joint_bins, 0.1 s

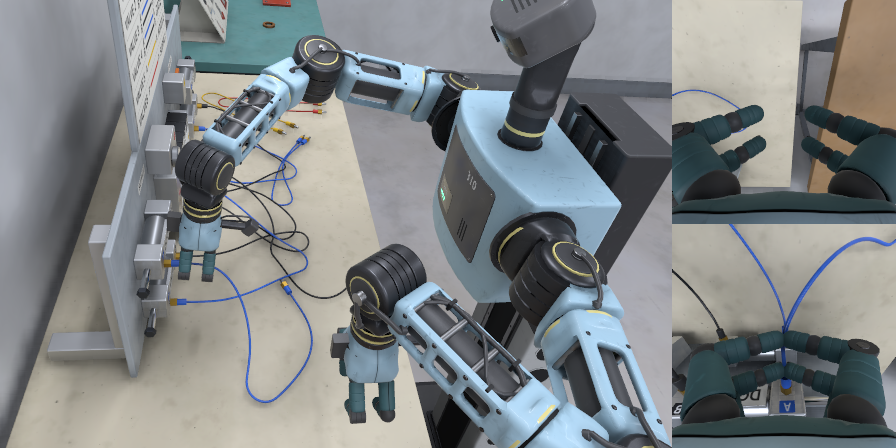R joints 103 9 -109 70 102 -76 -29, 552 -11 137, 11 0 -99, 4 100 0, 0, tips 19 -7 107, 19 6 107, -19 6 107, -19 -6 107. L joints 98 85 -84 140 101 -98 -35, 318 277 190, 0 0 -100, 1 100 0, 35, tips 19 26 110, 19 -26 110, -19 -26 111, -19 26 110. Torso joints 686. Base. Camera 472 675 842, -17 -74 -65, -99 13 11

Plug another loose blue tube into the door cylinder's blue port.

130 129 129 131 129 126 130 76 128 127 128 128 130 128 128 131 128 128 125 129 128 128 128 128 128 128 128 80 128 128 128 128 128 128 128 128 128 128 128 128 128 128 128 128
